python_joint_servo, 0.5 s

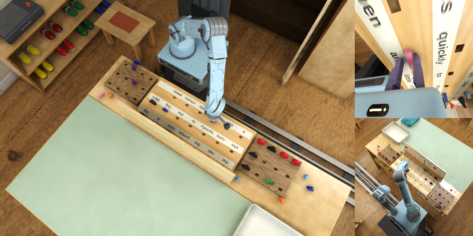R joints -68 41 -23 102 11 48 110, 383 406 16, 1 1 -100, 100 -1 0, 22. Torso joints 390. Base. Camera 868 611 1342, -28 -26 -93, -56 83 -6
arm.servo_j([-1.180, 0.709, -0.406, 1.788, 0.188, 0.834, 1.914])
arm.gripper.move(0.022)
torso.move(0.390)
base.move(0.000, 0.000, 0.000)

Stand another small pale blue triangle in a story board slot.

arm.servo_j([-1.205, 0.634, -0.446, 1.747, 0.101, 0.969, 1.913])
